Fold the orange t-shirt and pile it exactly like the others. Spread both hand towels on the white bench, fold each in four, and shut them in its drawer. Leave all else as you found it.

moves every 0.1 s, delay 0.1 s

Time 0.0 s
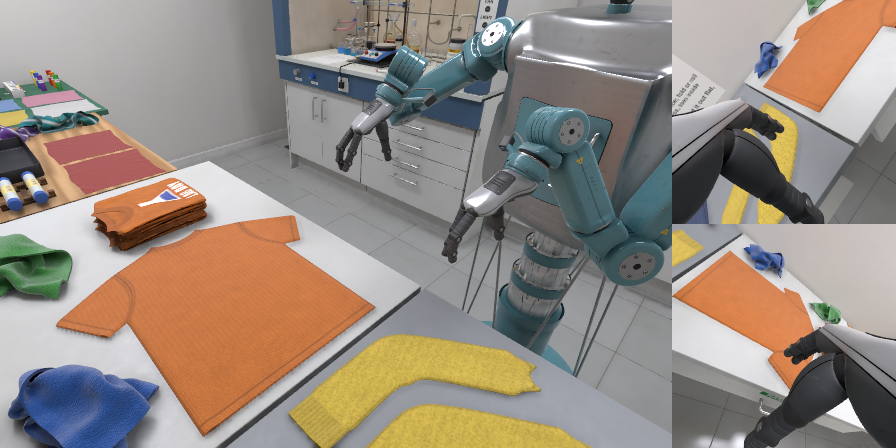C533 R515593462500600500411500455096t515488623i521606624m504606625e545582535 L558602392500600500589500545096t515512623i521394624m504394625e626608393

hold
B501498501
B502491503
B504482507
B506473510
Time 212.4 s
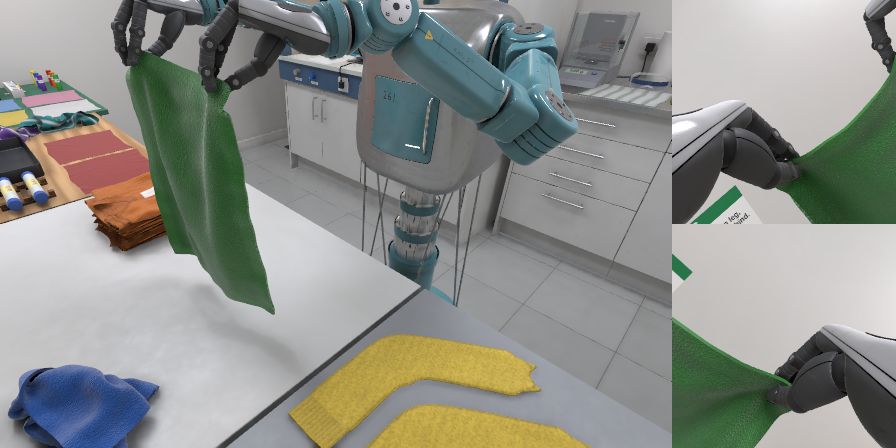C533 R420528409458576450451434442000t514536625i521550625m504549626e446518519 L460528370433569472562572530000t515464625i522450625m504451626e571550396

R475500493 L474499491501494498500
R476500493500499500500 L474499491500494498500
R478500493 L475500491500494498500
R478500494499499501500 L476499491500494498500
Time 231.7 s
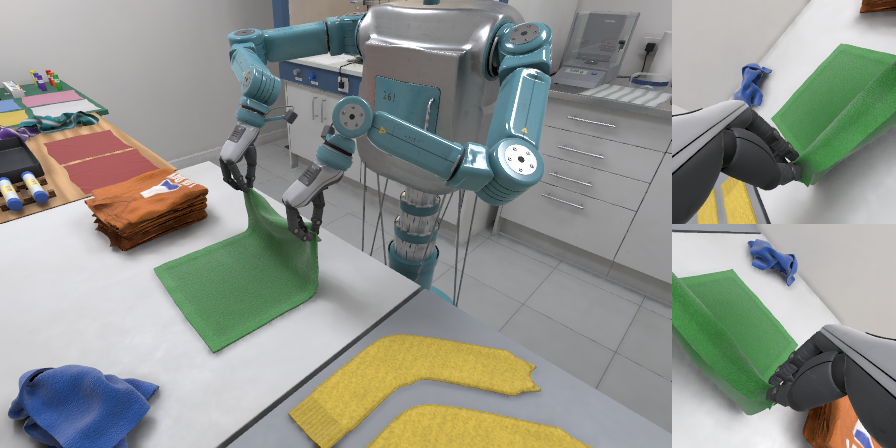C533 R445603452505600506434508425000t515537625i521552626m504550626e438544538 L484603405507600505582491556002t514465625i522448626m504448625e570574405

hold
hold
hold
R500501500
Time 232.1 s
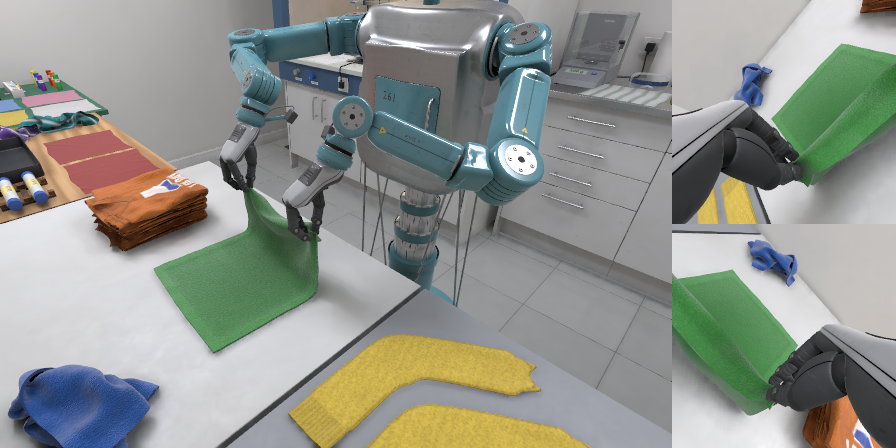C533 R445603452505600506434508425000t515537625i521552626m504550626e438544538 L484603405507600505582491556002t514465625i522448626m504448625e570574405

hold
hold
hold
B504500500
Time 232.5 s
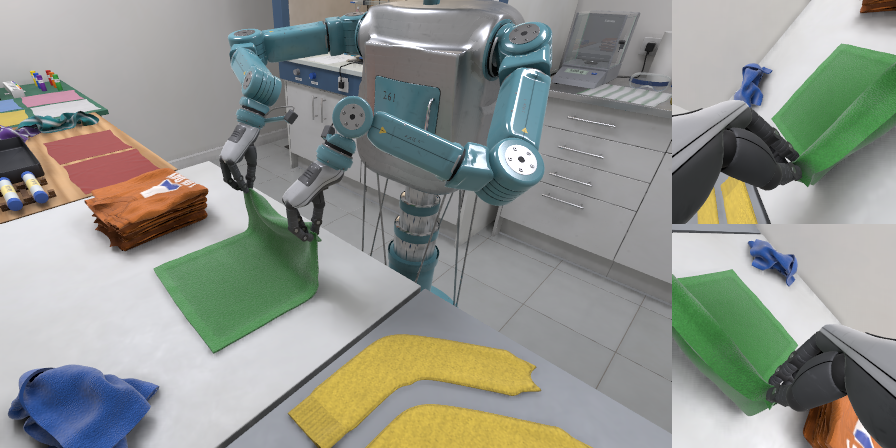C533 R445604452505600506434508425000t515537625i521552626m504550626e438544538 L484603405507600505582491556002t514465625i522448626m504448625e570574405

B517499500
B532498500
R496503498501501499500 B543497500
B547497500
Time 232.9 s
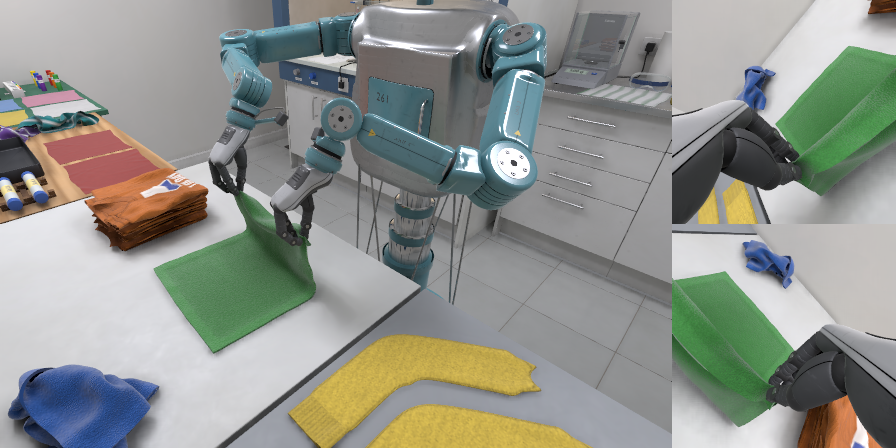C533 R438603446505600506434508425000t515537625i521552626m504550626e433544533 L477603399507600505582492556002t514465625i522448626m504448625e565574401

B542498500
B528498500
B511499500
hold
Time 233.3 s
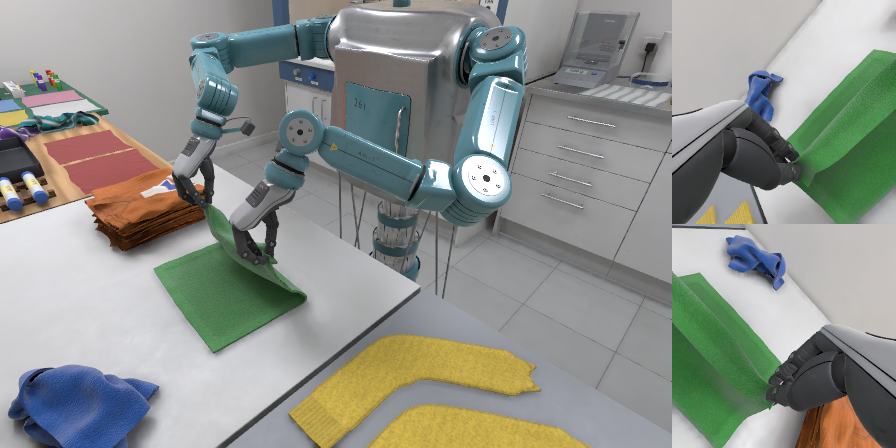C533 R425604435506600507434509426000t515537625i521552626m504550626e419544522 L464604388507600505582491556002t514465625i522448626m504448625e551574389

hold
hold
R499501499
hold
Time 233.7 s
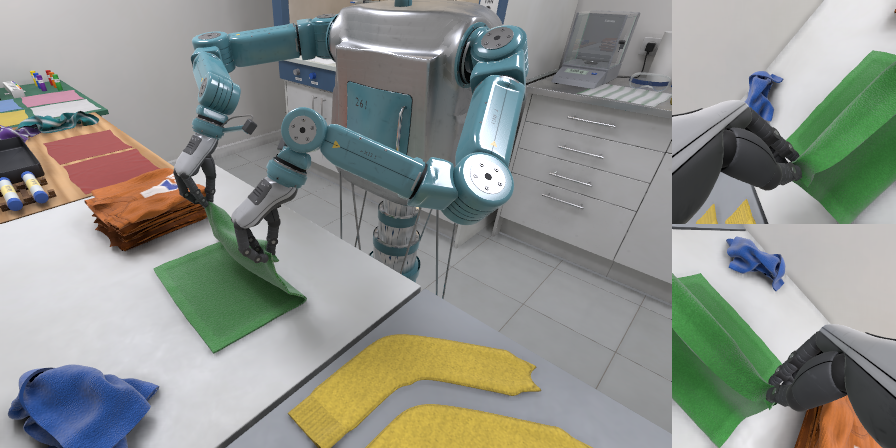C533 R426604436506600507433509426000t515537625i521552626m504550626e419544522 L465603389507600505582492556002t514465625i522448626m504448625e552574390

hold
hold
hold
hold
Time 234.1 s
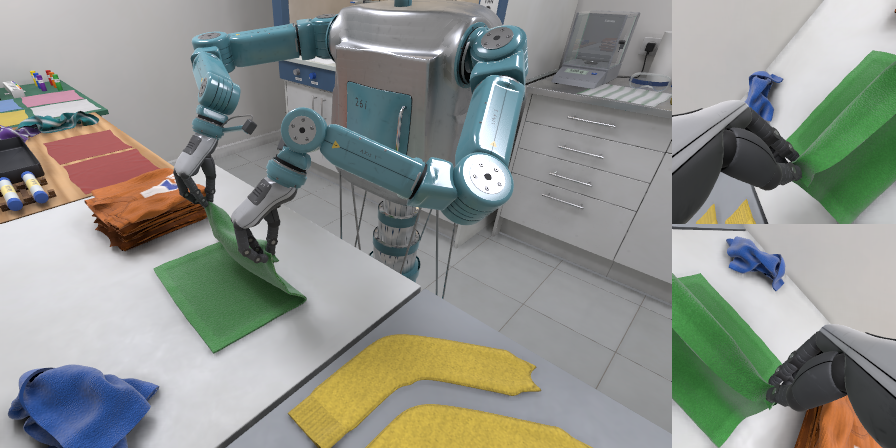C533 R426604436506600507433509426000t515537625i521552626m504550626e419544522 L465603389507600505582491556002t514465625i522448626m504448625e551574390

hold
hold
hold
R497503498501501499500 L497503498501499499500
R495506495 L495506495501499498500
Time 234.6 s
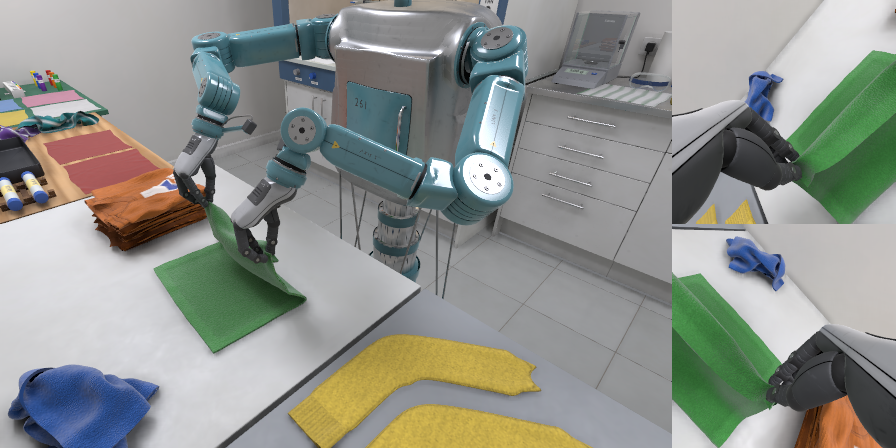C533 R426604436506600507433509426000t515537625i521552626m504550626e419544522 L465603389507600505582491556002t514465625i522448626m504448625e551574389

R493509493502502498500 L492509493502498498500
R492511492502502497500 L491511492502498498500
R490513492503503497500 L491513491502497497500
R489515491503503497500 L490515490502497496500
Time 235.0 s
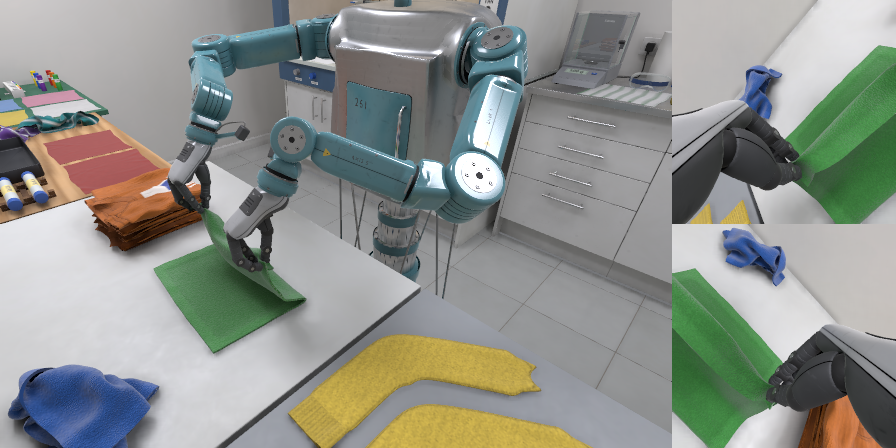C533 R423607434509599509432513428000t515537625i521552626m504550626e420546519 L462607386510599508580487558002t514465625i522448626m504448625e548574391

R489518490504504497500 L489518489503496496500
R489520489504504496500 L488520489503496496500
R489522490503504496500 L489521490503496496500
R489521492502503497500 L490521491503497497500t502486496
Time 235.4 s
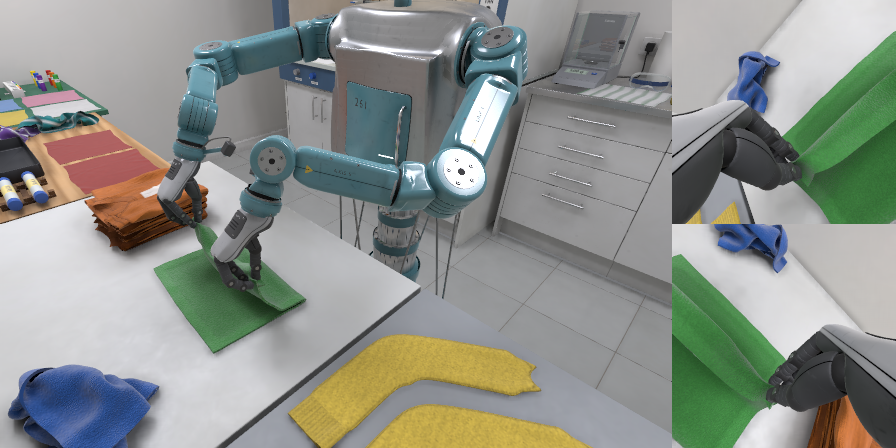C533 R419614430515598514429520432000t515537625i521551626m504550626e422549512 L458614382515598513576480562002t514465625i522448626m504448625e542573394

R491521493502503498500 L491521492502497498500
R493520494502503498500 L492520492502497498500
R494518494502503498500 L494518494502498498500
R494515496502502498500 L495515496501498498500i499509497
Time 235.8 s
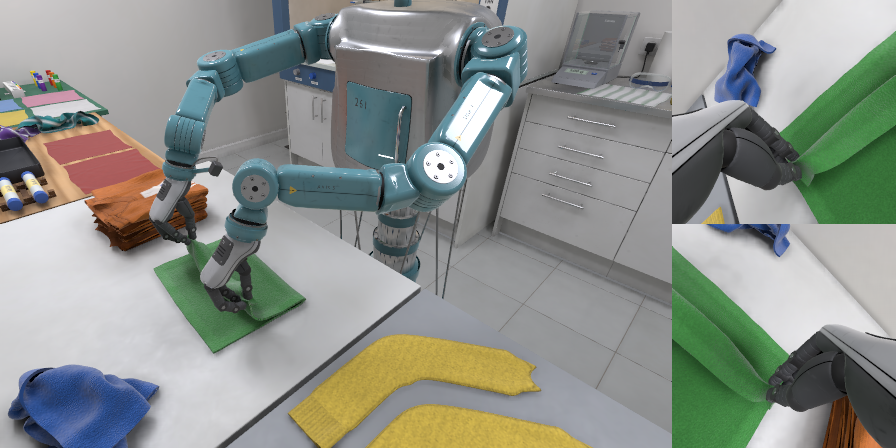C533 R415623427520597517427526437000t515537625i521551626m504550626e426554506 L454623379519597517572474564002t514465625i522448626m504448625e535572398

R496512497 L496512496501498498500
R497511498501501499500 L496510497
L498506499
R500502499500501500500 L500503500500499500500
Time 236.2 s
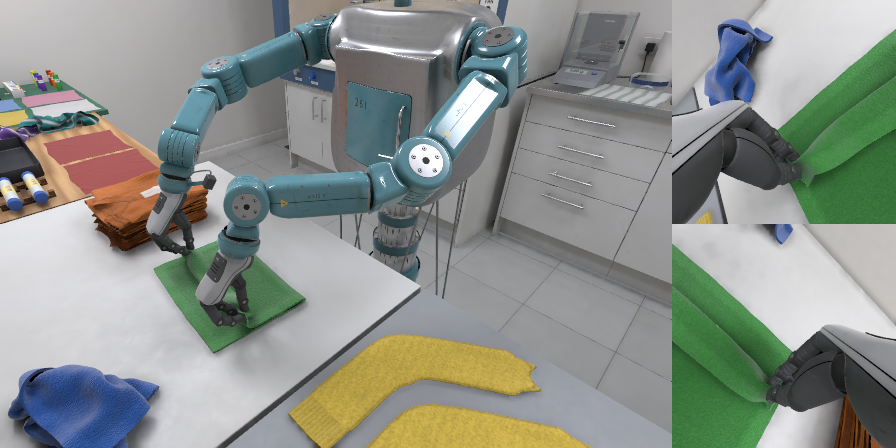C533 R413628426522596518427529439000t515537625i521551626m504550626e429557502 L453628377521596520570471565002t514465625i522449626m504448625e530571401

hold
L500500500500500500500
hold
hold
R500499500499500502500t501512497i500494498m500499499 L500499500498500502500t502489497i499506498m500501499
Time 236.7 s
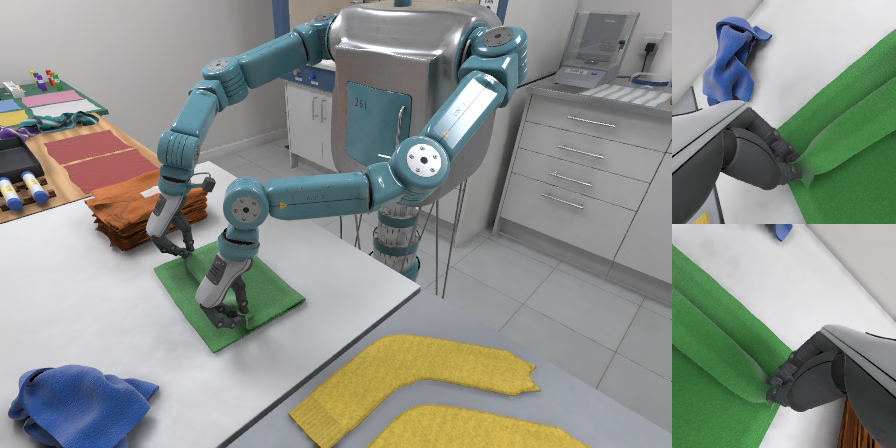C533 R413629425523596518426529440000t515537625i521551626m504550626e429557502 L452629377521596520570471566002t514465625i522449626m504448625e530571401

R500499501497500503500t500498499i500508501m499511501e496496505 L501499500497500503500t501501499i500490502m500490501
R500499501496499504500t500483499i500521501m500522500 L501499501496500504500t501515499i499479501m500483500
R501498501496499505500t500477499i499523500m500525500 L500498501495500505500t501521499i499473499m500479500
R502498501495500506500i500519499m500518499 L501499502495500506500i499478498m500484500
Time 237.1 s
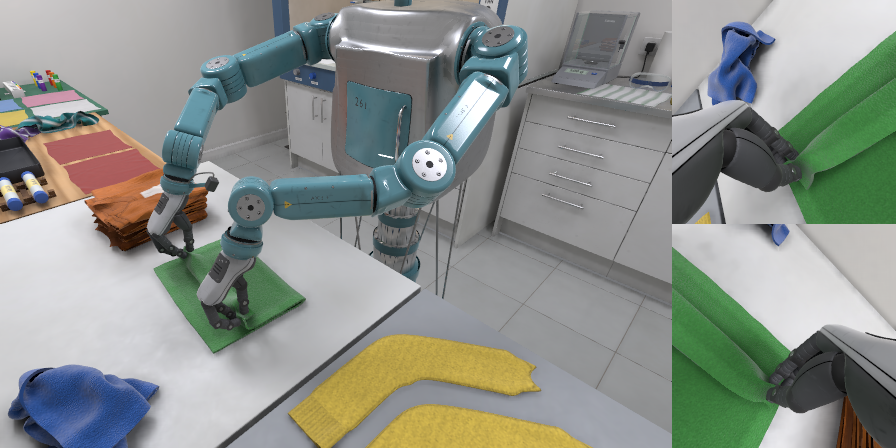C533 R413629425519597515425524438010t515534625i521558627m504560626e428556504 L452629377518597516571476566012t515468625i522441628m504440626e533573400

R502497501494500507500i500511498m500511499 L502498502494500507500i500488498m500488500
R502498501493499508500 L502497502493500507500
R503498501493499508500m500502500 L502497502493500508500t500501500
R503497502493499509500i500501500 L502498503492500508500
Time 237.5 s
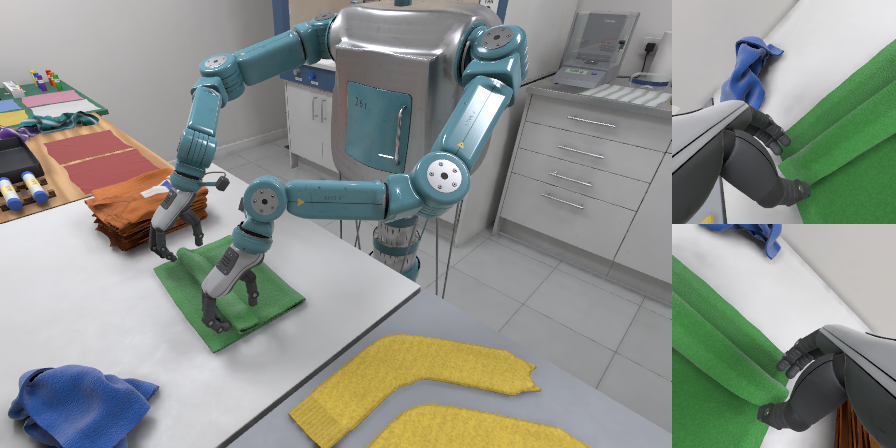C533 R413628425508599507424511436049t515515624i521578625m504579625e426556508 L452628378508599507572489568049t515486624i521421626m504422625e539577398

R504497502492500509500 L502498504492500508500e517509496
R505498503492500509500 L502497506492500509500e516508497
R506498503493500508500 L503497506492500508500
R506497502494500508500 L503497505493500508500
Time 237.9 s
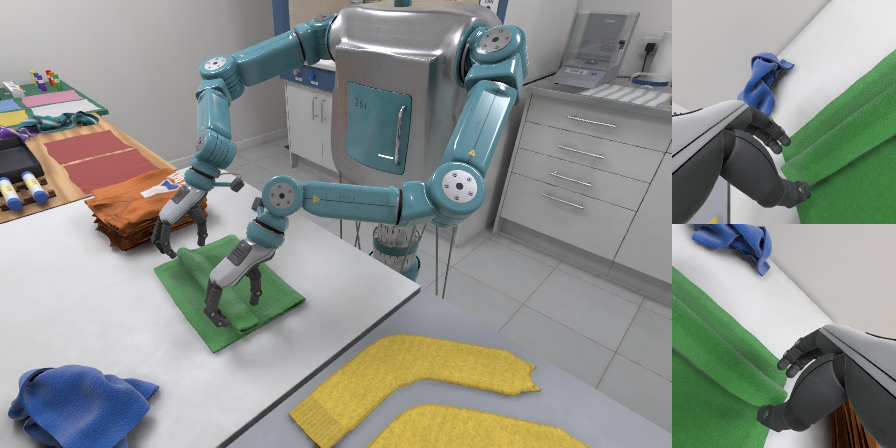C533 R414627426495600496424494435050t515514624i521579625m504579625e424558513 L453627379496600496573506568050t515486624i521420625m504421625e547581397

R506498502494500507500e499503505 L503499505494500507500
R505499502494500506500 L502499505494500506500
R504498502495500506500 L502498505495500505500
R505498502496500505500 L502498505496500504500
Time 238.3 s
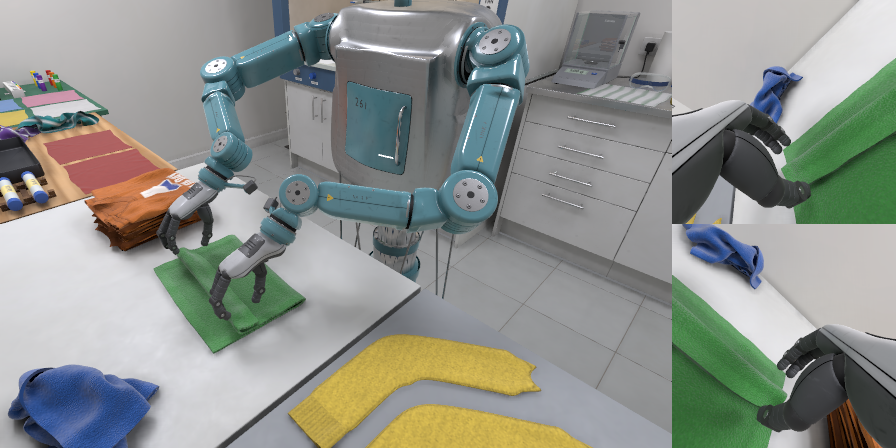C533 R416626426485598487425480437050t515514624i521579625m504579625e424560516 L454626381485598486571520567050t515486624i521420625m504421625e552585398

R504498502497500504500 L502499504496500504500
R502500501498500502500
hold
hold
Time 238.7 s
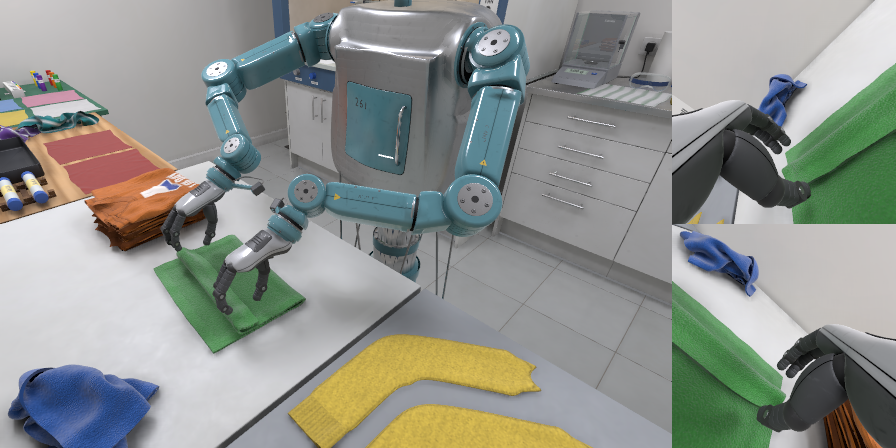C533 R418625427479596482427473438050t515514624i521579625m504579625e424561517 L454625382480596481570527566050t515486624i521420625m504421625e554587398

hold
R503500498499500501500 L498500504499500501500
R506500496498500502500 L496500508498501502500
R507501496498500503500 L495501510498501503500
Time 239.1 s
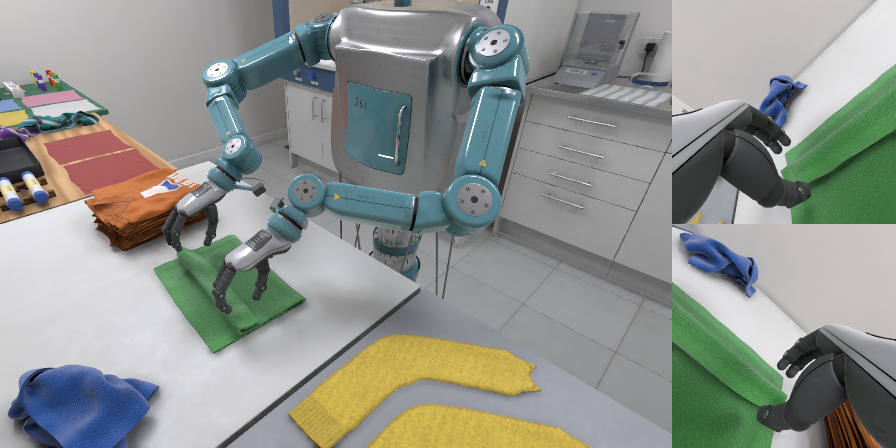C533 R418625426478596481427472438050t515514624i521579625m504579625e424562517 L454625383479596480570529566050t515486624i521420625m504421625e554587399

R506501496498500503500 L495501509498501503500
R505501497497499503500 L495502509497501503500
R505502497497499503500 L495502508497501503500
R505503497497499503500 L496502507497501503500
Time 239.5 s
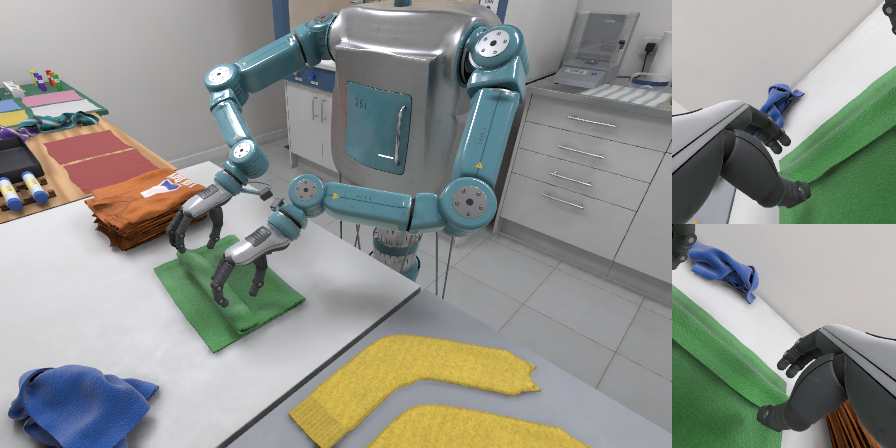C533 R421626425474594478429466439050t515514624i521579625m504579625e426564515 L451626387475594477570534563050t515486624i521420625m504421625e554589401

R504503497497500503500 L496503506497501503500
R503503498497500503500 L497504506497501503500
R502504498497500504500 L497504504497501503500
R501506498 L498506501
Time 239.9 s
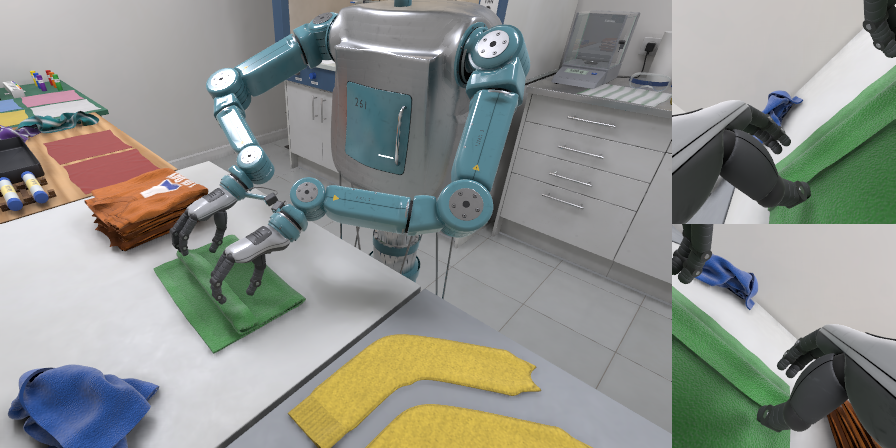C533 R422627423470592474431460440050t515514624i521579625m504579625e427566515 L450627389470592474569540561050t515486624i521420625m504421625e554591403

R499508498499499501500e502502497 L498508498499500502500
R496507497 L497507496
R494504495 L495504495
R494502493 L493502494
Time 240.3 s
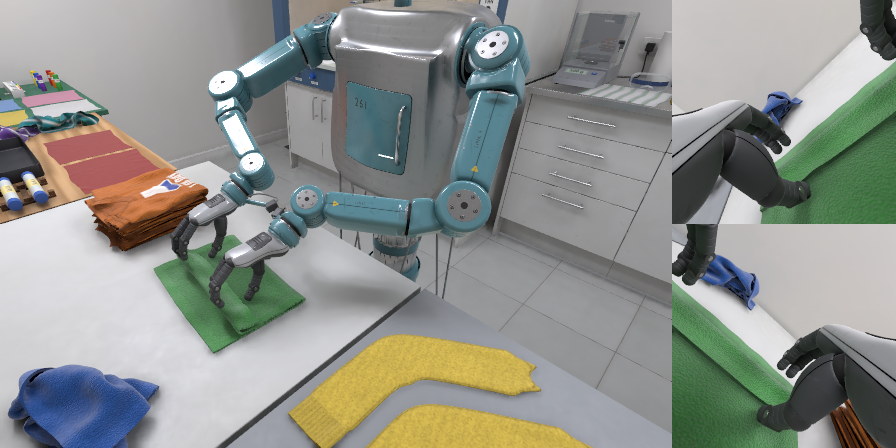C533 R421629422469591472432458440050t515514624i521579625m504579625e428568514 L448629388468591472568542560050t515486624i521420625m504421625e554592405

R493501493 L493501494e493495497
R492500493 L493500493
R492499492 L493499492
R492500492 L492499493
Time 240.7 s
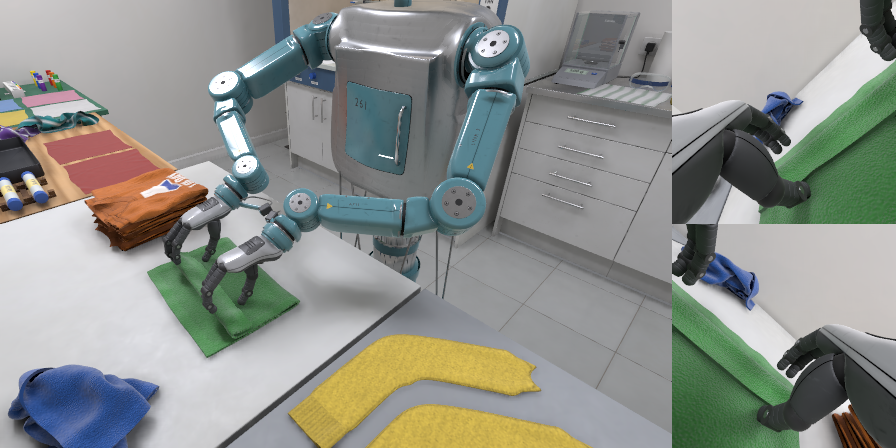C533 R419630420469591472432458440050t515514624i521579625m504579625e429568512 L446630386468591472568542560050t515486624i521420625m504421625e551591404

R492500493 L493500493
R492500493 L493500494
R493499493 L494500494
R494499494 L494500494
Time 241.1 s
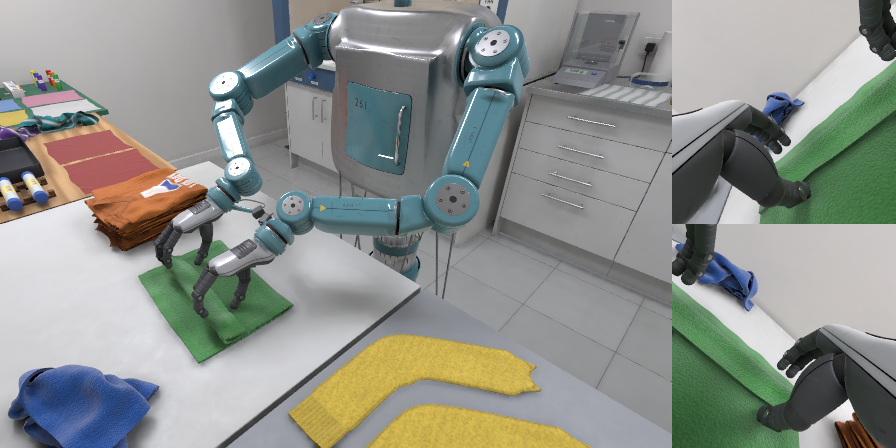C533 R415630416469591472432458440050t515514624i521579625m504579625e429568510 L442630383468591472568542560050t515486624i521420625m504421625e548590404

R495500495 L494499494
R495500495 L495499494
R495500495e501497494 L495499495
R495499495 L495500496
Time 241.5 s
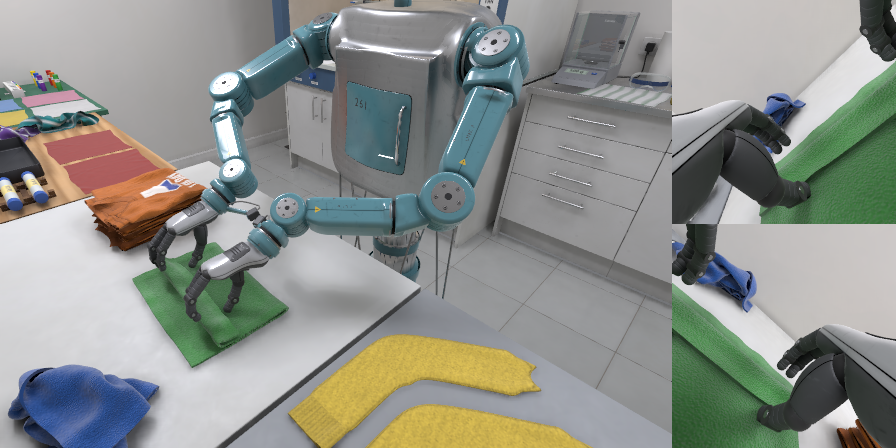C533 R413629414469591472432458440050t515514624i521579625m504579625e430567508 L440629380468591472568542560050t515486624i521420625m504421625e546588404

R495499496 L495499496
hold
hold
hold
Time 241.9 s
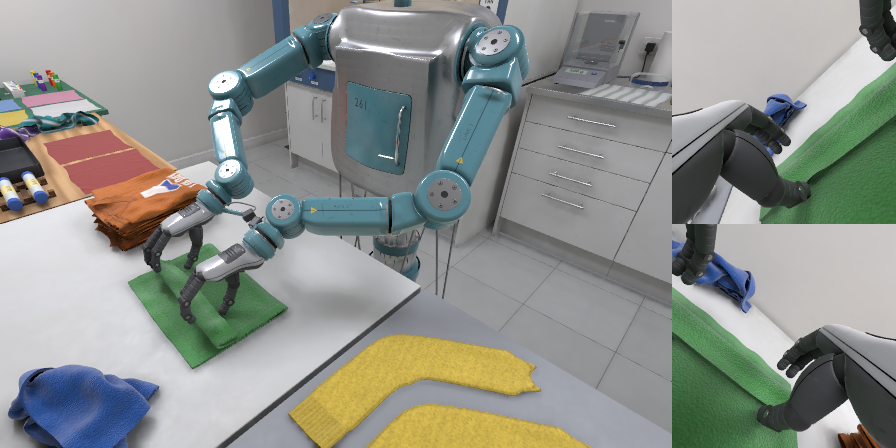C533 R411629413469591472432458440050t515514624i521579625m504579625e430566507 L439629379468591472568542560050t515486624i521420625m504421625e544587404

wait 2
R501496502501500499500t500502500i500499500 L502496500501500498500t500498500i500501500m500501500
R502492505503500497500t500506500i500497500m500498500 L505492501503500496500t501494500i500504500m500502500
R504489507504500495500t500501500i500499500m500499500 L508489503504500495500t500498500i500501500m500501500
R505490509505500494500t500505500i500497500m500498500 L510490504505500494500t500495500i500503500m500502500
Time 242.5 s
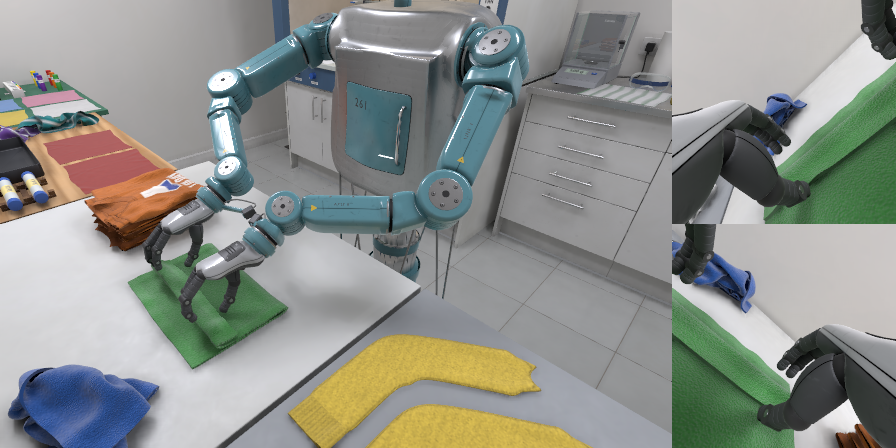C533 R412627413471592474431460439048t515516624i521578625m504579625e429565508 L440627379471592474569539561047t515484624i521422625m504422625e544587403

R506492512507500494500t500499500i500499500 L513492505506501493500t500501500i500501500m500501500
R507494514508499493500 L515494505507502492500
R508497517508498492500 L518497506507503491500
R509497518508497491500e492486510 L520498507507504491500e510491487
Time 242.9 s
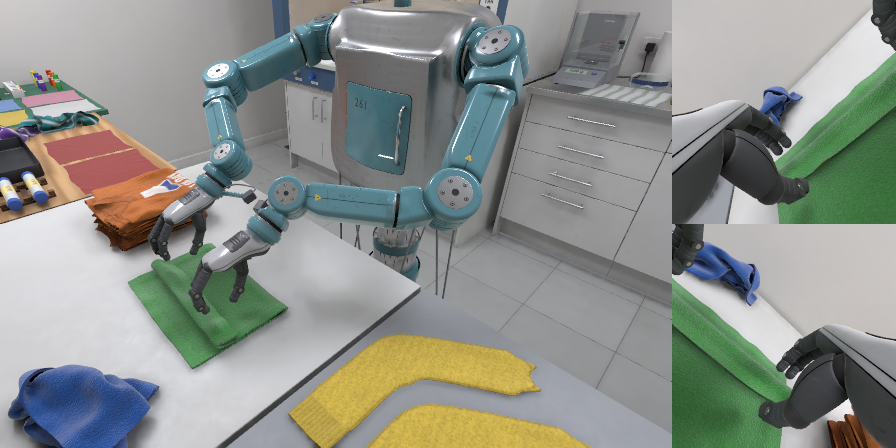C533 R414624419479596482428473436044t515517624i521576625m504577625e426561511 L445624382479596482573527562044t515482624i521424625m504423625e547584400

R510499519508497491500e492487510 L521499507507504491500
R510498519507498492500e493489510 L520499506507504491500
R509500518507498493500 L518500506507503492500
R507499515506498494500 L516499505506502494500
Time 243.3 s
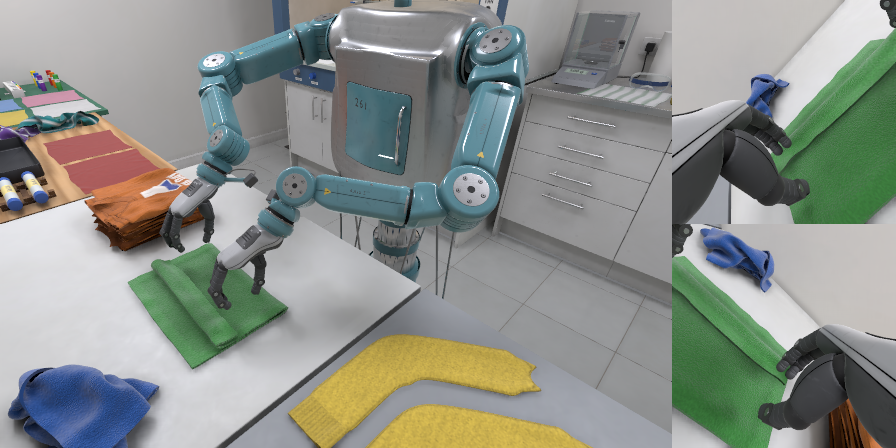C533 R419624427492599492429489431045t515517624i521576625m504577625e423556515 L454624385491599493579511560045t515483624i521424625m504423625e551581395

R507500513505499495500 L513499505504502495500
R506500510504499496500 L511500504503502495500
R503500506 L506500503
L502500501501500499500
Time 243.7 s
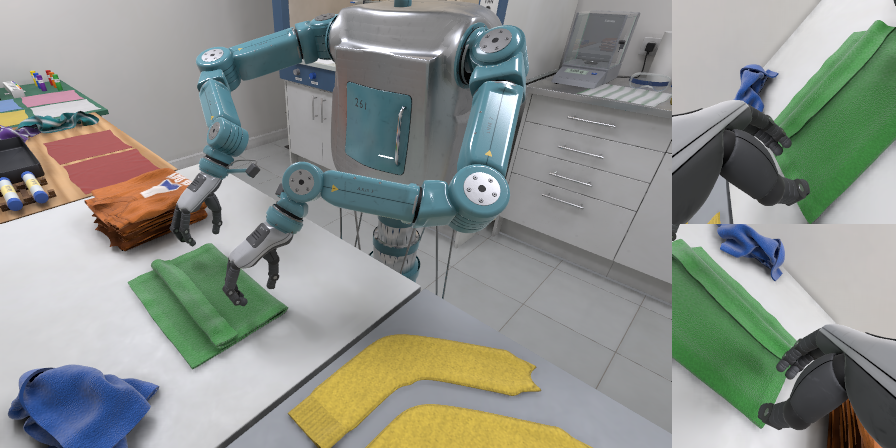C533 R422624433499600499429499429045t515517624i521576625m504577625e421554518 L460624387499600499582501558045t515483624i521424625m504423625e554580393

hold
L500500499
hold
hold
R499503498 L501503499500499500500
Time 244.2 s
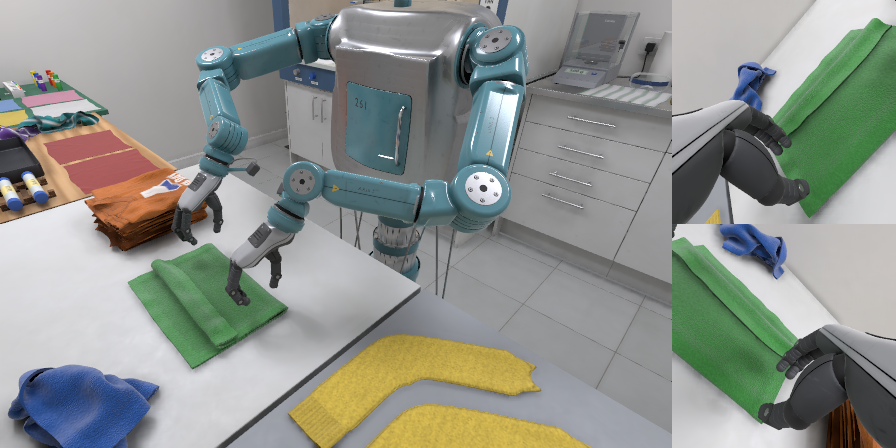C533 R423624433500600500430500429045t515517624i521576625m504577625e421553519 L461624387500600500582500558045t515483624i521424625m504423625e554580393

R497507496500499500500 L502507498500498500500
R496511494500498500500 L503511498500497500500
R495514493500498500500 L503514498500496500500
R497516495500498500500 L502516499500496500500
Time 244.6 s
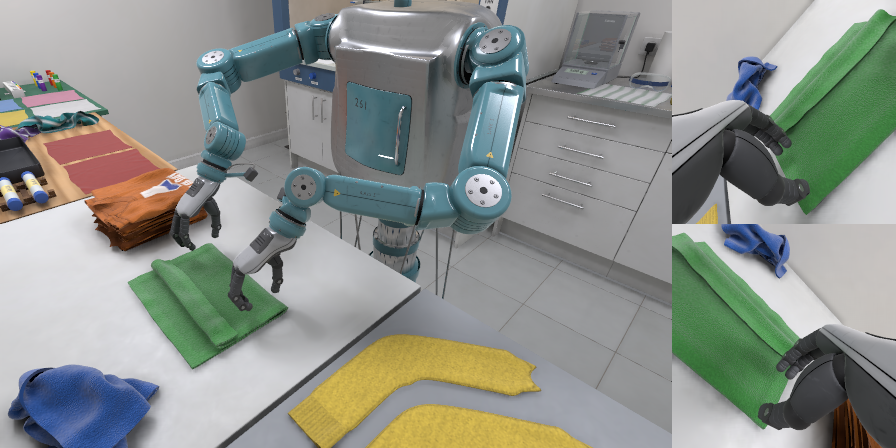C533 R421627432500600500431500428045t515517624i521576625m504577625e422555518 L462627386500600500580500560045t515483624i521424625m504423625e555581393

R498516497 L501515499500497500500
R499513499 L501513500
R500510500 L500510500
L500506500
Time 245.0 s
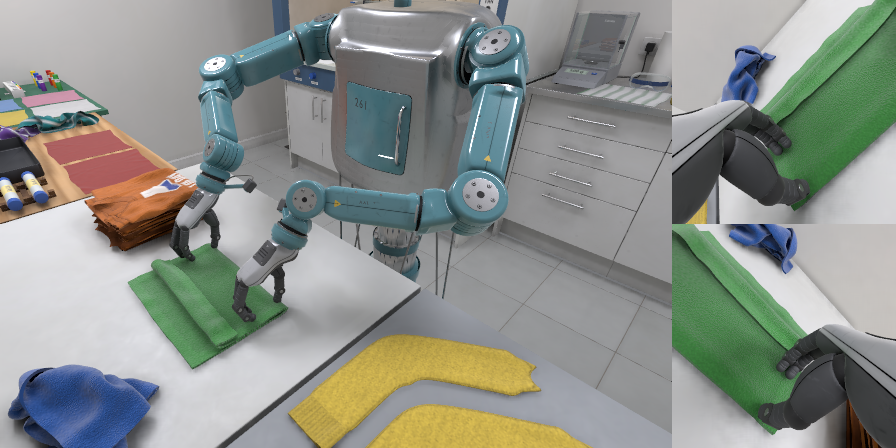C533 R421633431500600500432500427045t515517624i521576625m504577625e423558516 L462633386500600500578500563045t515483624i521424625m504423625e555584395

R500502500i500501500
Li500499500
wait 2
Rt500505500i500496500m500495500 Lt500495500i500505500m500505500
R499501499 L499501499
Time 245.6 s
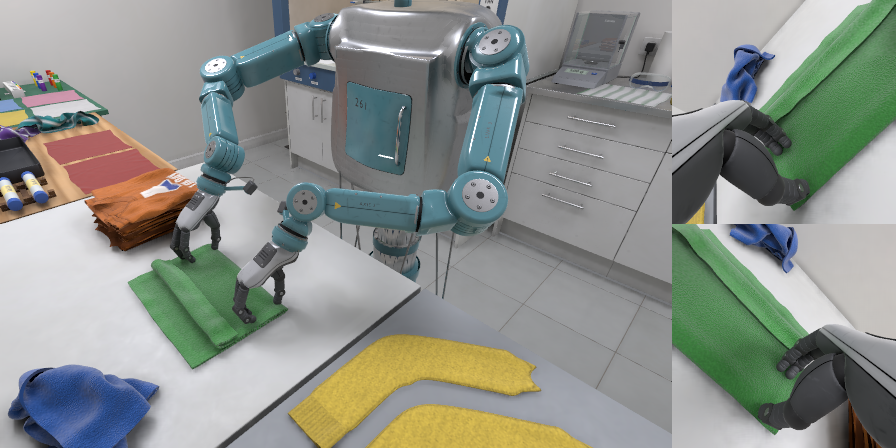C533 R421634430500600500432500427045t515517624i521576625m504577625e424559516 L462633386500600500578500563044t515483624i521424625m504423625e555584395

R499501498i500496500 L498501498i500505500m500505500
R499501498t500504500i500496500m500495500 Lt500496500i500505500m500505500
R499501499t500504500i500496500 L499501499t500496500i500505500m500505500
R498501499t500504500i500496500m500496500 L498501499t500496500i500505500m500505500
